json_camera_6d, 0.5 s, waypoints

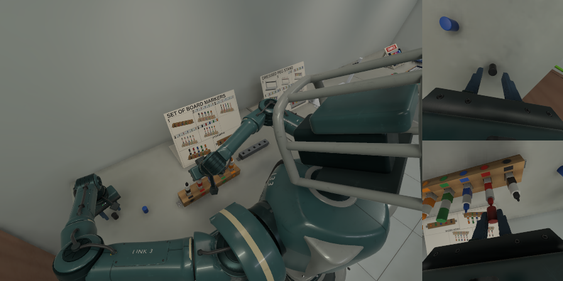R -52 132 792, -30 28 91, -83 39 -40, 20. L -407 295 775, 0 71 71, -66 53 -53, 42. Base. Camera 811, 0 -71 -71
{"right": {"position": [-0.052, 0.132, 0.792], "rotation": [0.472, 0.874, -0.118, -0.829, 0.395, -0.396], "gripper": 0.020}, "left": {"position": [-0.407, 0.295, 0.775], "rotation": [0.755, 0.463, -0.465, -0.656, 0.533, -0.534], "gripper": 0.042}, "base": [0.000, 0.000, 0.000]}

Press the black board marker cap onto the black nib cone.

{"right": {"position": [-0.052, 0.152, 0.812], "rotation": [0.471, 0.874, -0.118, -0.829, 0.394, -0.397], "gripper": 0.014}, "left": {"position": [-0.408, 0.319, 0.800], "rotation": [0.754, 0.462, -0.466, -0.656, 0.533, -0.534], "gripper": 0.014}, "base": [0.000, 0.000, 0.000]}
